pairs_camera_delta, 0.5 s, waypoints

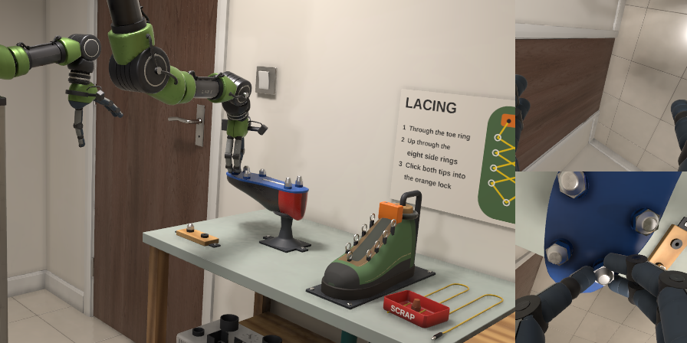R -61 -12 1754, -6 98 20, -23 18 -96, 8, tips 0 -13 144, 12 11 145, -12 13 146. L -462 -130 1828, 28 77 57, -56 61 -56, 126, tips 0 75 145, 12 -74 147, -12 -74 147. Base. Camera 1287, 6 -98 -19

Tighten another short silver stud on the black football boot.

R: position x=-2 y=-6 z=-3 rotation rx=+0.8 ry=-17.2 rz=-3.1 grip=+9 thumb thumb_x=+0 thumb_y=-5 thumb_z=+1 index index_x=+0 index_y=+4 index_z=+0 middle middle_x=+0 middle_y=+5 middle_z=+0 | L: position x=-1 y=+1 z=+0 rotation rx=+0.0 ry=+0.0 rz=+0.4 | base forward=+0 left=+0 turn_left=+0.0
